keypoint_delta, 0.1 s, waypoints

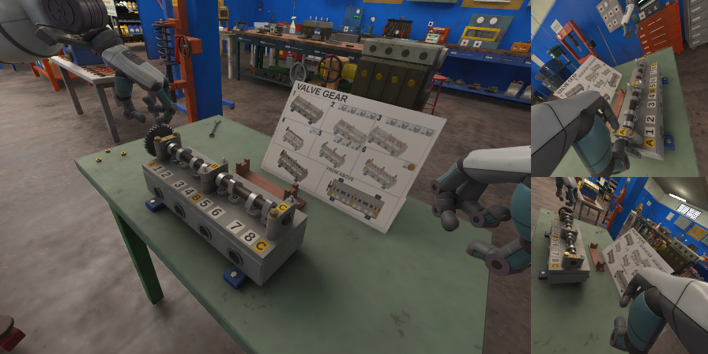R 263 228 204, -1 100 -1, -10 0 100, 10, tips 24 37 133, 26 80 135, 9 54 92. L -264 250 560, 0 100 0, -100 0 7, 11, tips 24 -36 133, 26 -81 135, 9 -54 93. Base. Camera 448, 4 58 82, 100 -6 0

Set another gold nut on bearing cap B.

R498499501501501494500501503t499499500i500500500m500500500 L480496517494500500503501497t501500500i500500500m500500499 B500500500
